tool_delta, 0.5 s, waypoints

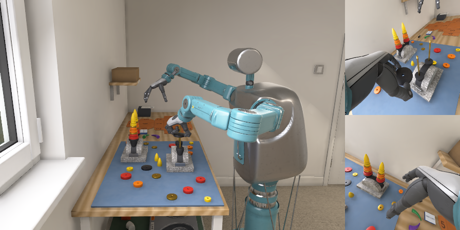R -95 285 1582, 1 93 -37, -100 0 -4, 96, tips 15 -12 123, 21 106 124, 4 106 125. L 34 375 1179, 20 91 37, 89 -1 -46, 31, tips 16 -15 110, 16 -78 109, 6 -44 63. Base. Camera 573, 0 23 97, 100 -1 0

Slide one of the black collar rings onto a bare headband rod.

R500500500t500500500i500500500m500500500 L570477489500500500485t500494499i501505499m500499499
